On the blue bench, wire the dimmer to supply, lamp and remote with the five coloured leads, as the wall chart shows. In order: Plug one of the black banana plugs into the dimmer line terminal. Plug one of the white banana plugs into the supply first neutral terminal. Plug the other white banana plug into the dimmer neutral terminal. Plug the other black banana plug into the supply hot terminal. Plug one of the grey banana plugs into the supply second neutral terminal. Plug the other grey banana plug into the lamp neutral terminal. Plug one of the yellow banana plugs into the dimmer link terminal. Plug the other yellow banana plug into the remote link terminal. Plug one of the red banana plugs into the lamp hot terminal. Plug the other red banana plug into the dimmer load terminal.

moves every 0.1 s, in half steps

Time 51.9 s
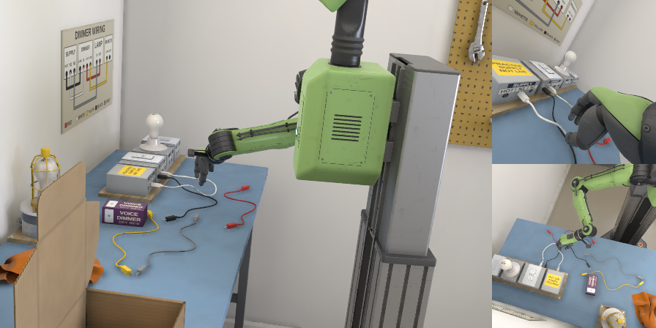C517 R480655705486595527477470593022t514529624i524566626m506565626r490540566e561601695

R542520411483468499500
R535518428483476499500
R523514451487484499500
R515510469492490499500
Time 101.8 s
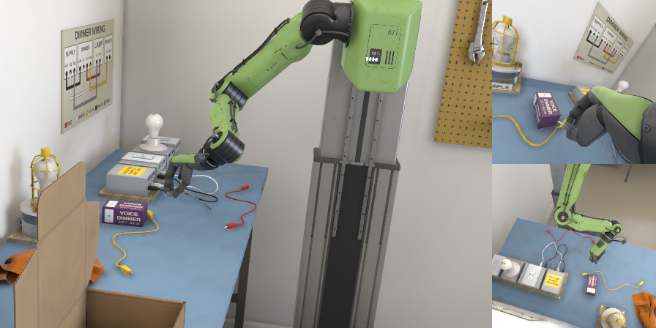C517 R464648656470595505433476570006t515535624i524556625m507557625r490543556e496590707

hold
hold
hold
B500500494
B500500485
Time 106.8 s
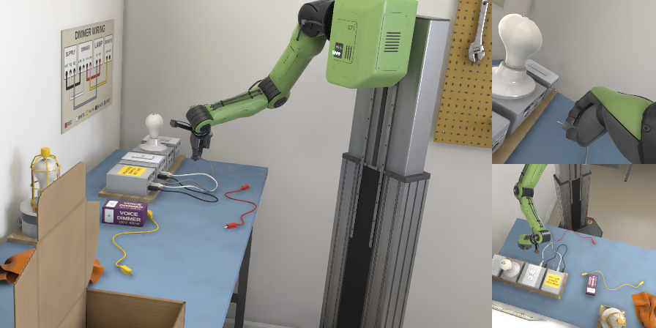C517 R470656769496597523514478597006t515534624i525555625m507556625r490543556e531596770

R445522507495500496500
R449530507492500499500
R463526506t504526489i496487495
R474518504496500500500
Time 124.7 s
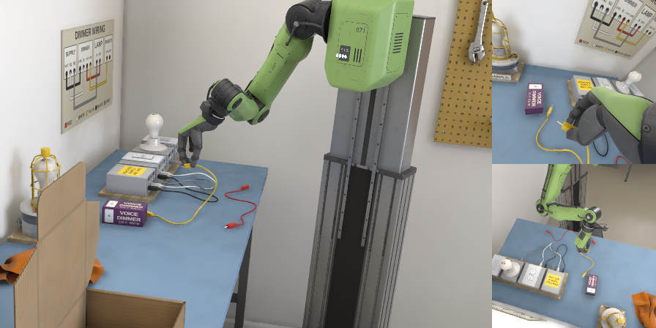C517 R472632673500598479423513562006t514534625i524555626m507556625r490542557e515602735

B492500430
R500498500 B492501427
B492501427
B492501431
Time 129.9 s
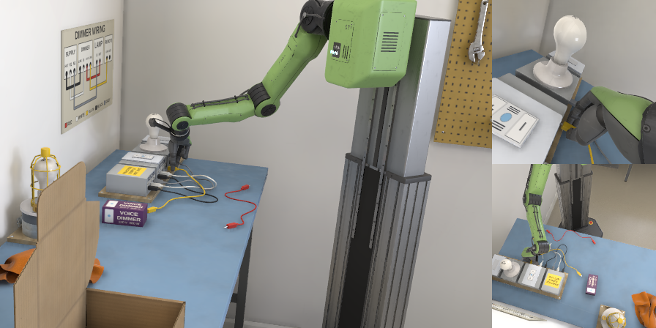C517 R454662756491600499515502599006t515534625i524555625m509555625r490543556e523600756

hold
R496500500
hold
Rt504528488m496486492
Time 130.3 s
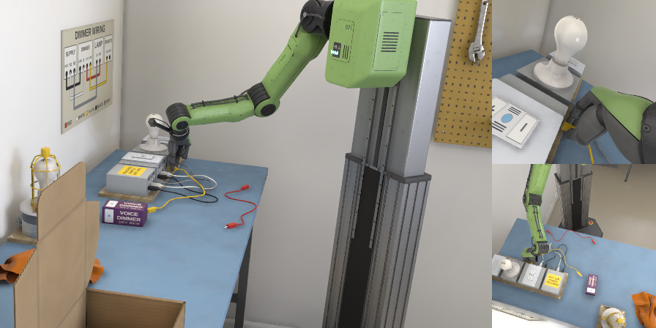C517 R453662756491600499514502599006t515534625i524555625m509555625r490543556e522600756

hold
R496498498
R492500499
R489500500
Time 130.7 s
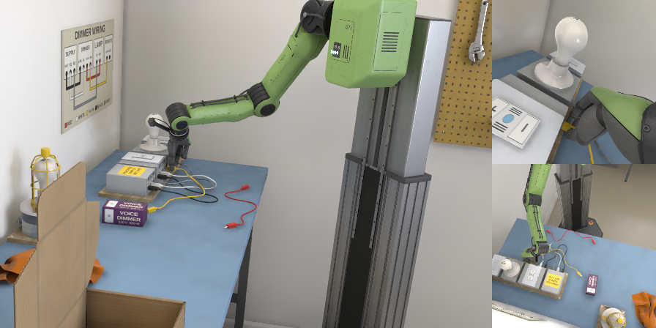C517 R453662756491600499515502599006t515534625i524554625m509555624r490543556e522600756

R487500499499500502500
R484498497t505529488i498488495
R481498499
R479500498
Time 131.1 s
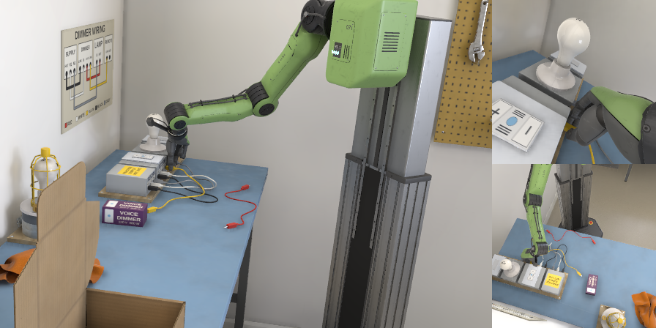C517 R452662756491600499515503599006t514534625i524554625m509555624r490543556e521600755

R479500498497498501500t506529488i497490496m496486492
R481500499
R479500498
hold
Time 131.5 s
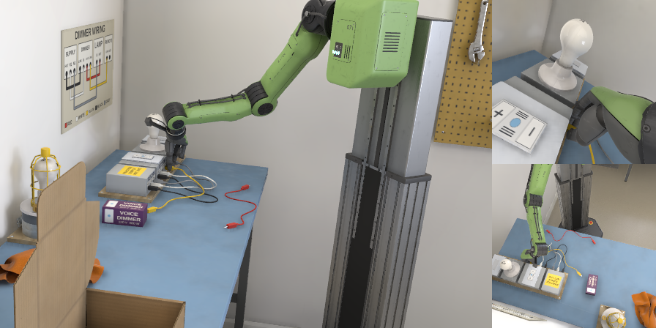C517 R451662756492600498515503599006t513534625i524554625m509554624r490543556e519600754

Rt505529488i497487495m496489495
hold
hold
R490498498
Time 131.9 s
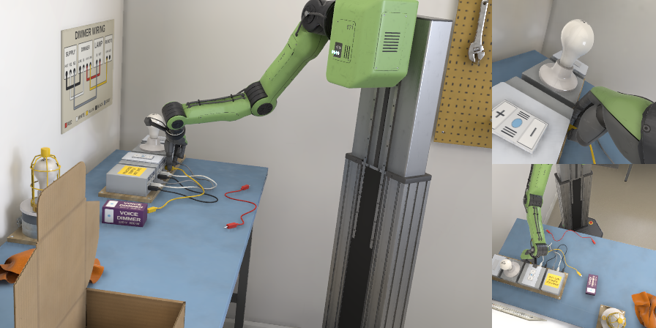C517 R450662756492600498515503599006t512534624i524555626m506555624r490543556e519600754

R496498498501500503500
R501498498
R503498497
R503498497
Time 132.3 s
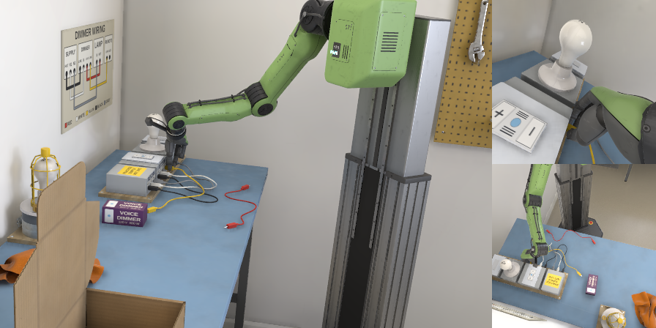C517 R451662756491600499515503599006t513534625i525555626m507556625r490543556e521600755

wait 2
Rt502515495i498493497m499494497
R503498497t499500500i500499500m500499500
R503496497t500499500i500502500m500501500
Rt500497500i500503500m500502500
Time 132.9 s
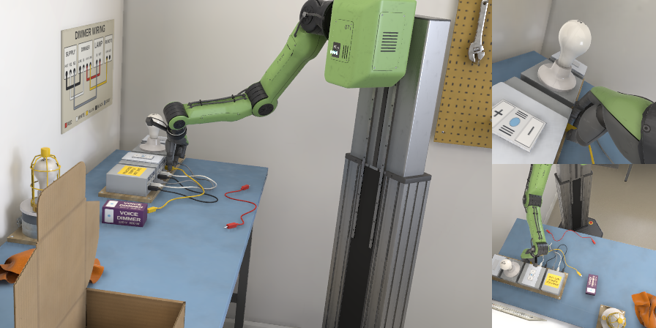C517 R451662756491600499515503599010t513532625i526556626m507557625r490543556e521600755

Rt500497499i500503499m500503499
R503496499t500496500i499506500m500505500r500499502
R504490500502500501500t501499500i499505500m500504500r500498506
R508482501503500499500t501499500i499505500m500505500r500498507
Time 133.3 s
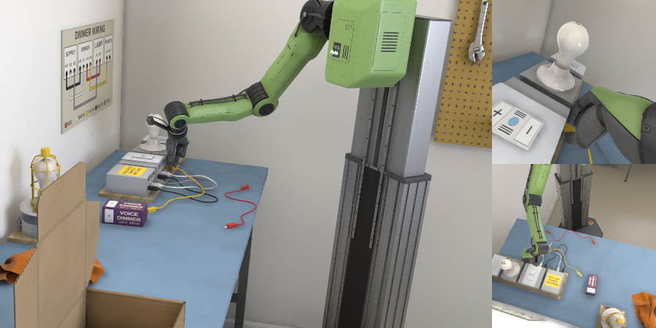C517 R452661755491600499514502599018t513529625i525562626m507562625r490542558e521600756

R527470498504500500500t501499500i499503500r500498506
R549458497507498503500t501499500r500499505
R577456508510490508500
R597462528511480511500
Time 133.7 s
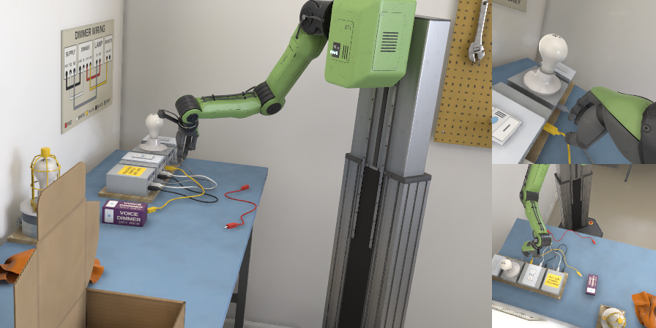C517 R462653756488599504511497599022t515528625i524565626m507565625r490540565e530600764

R597476554513468510500
R584486574514460508500
R567490572514460504500
R550494556512466497500
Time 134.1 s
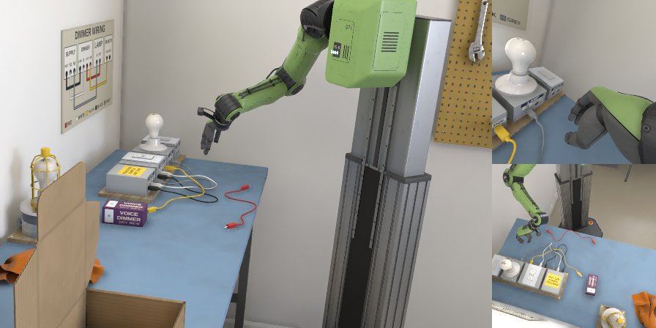C517 R480648770480597510485487598022t515528625i524565626m507565625r490540566e545585789

R534498538509476495500
R519498521506486496500
R510500508503494497500
R504500502
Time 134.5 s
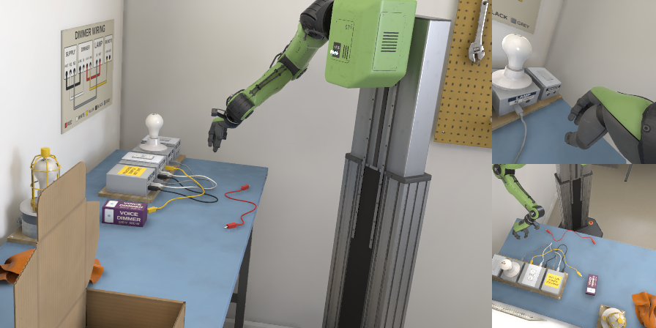C517 R485648775481598511472484595022t515528625i524565626m507565625r490540566e547575796

hold
R500500500
hold
B501500507
B503500518
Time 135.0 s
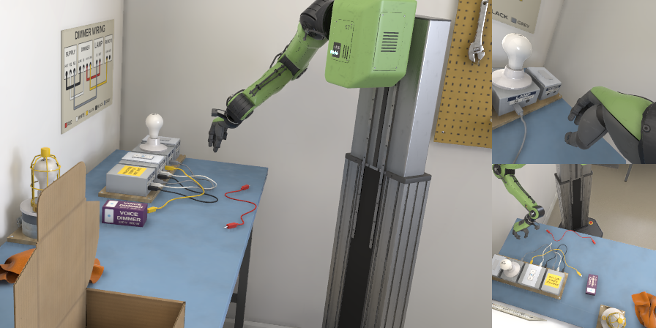C517 R485648775481598511472484594022t515528625i524565626m507565625r490540566e546575796

R499500497 B506500533
B509500545
R495500496 B511500555
R497500497 B512501563
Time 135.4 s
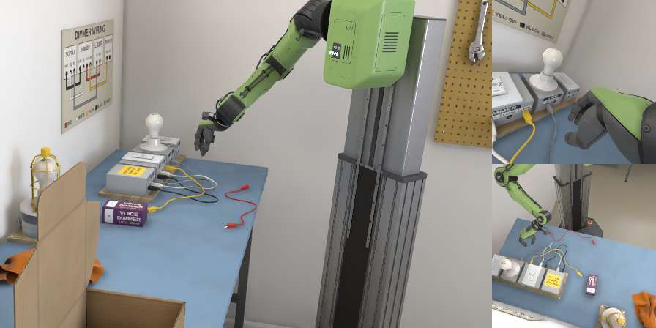C517 R473648758480598509460484590022t515528625i524565626m507565625r490540566e531575786

B513501570
R501498498500498500500 B514501574
B514501574
B514501575
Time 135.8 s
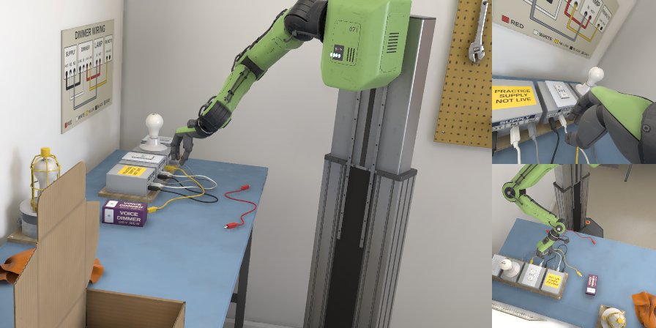C517 R458648726479598504441484579022t515528625i524565626m507565625r490540566e509575767

B514501572
B513501566
R502500501 B511501559
B509501549
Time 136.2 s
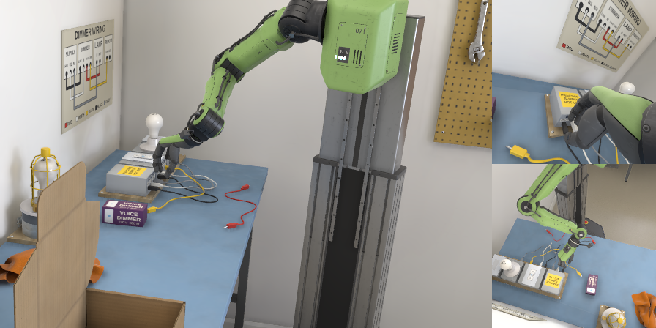C517 R451648694478598500426484565022t515528625i524565626m507565625r490540566e492575744

B507501537
B505500524
R501500503 B502500512
R502500505500502500500
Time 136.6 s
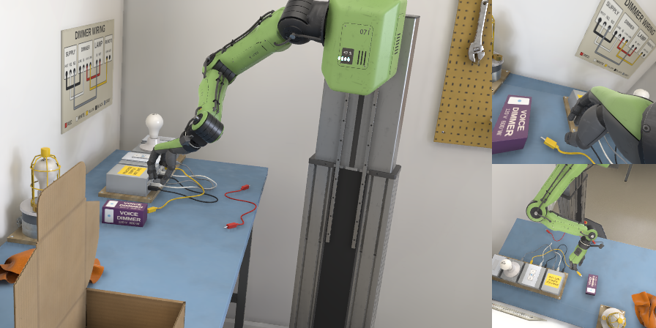C517 R450648681479598498421484559022t515528625i524565626m507565625r490540566e487575734

hold
hold
hold
hold
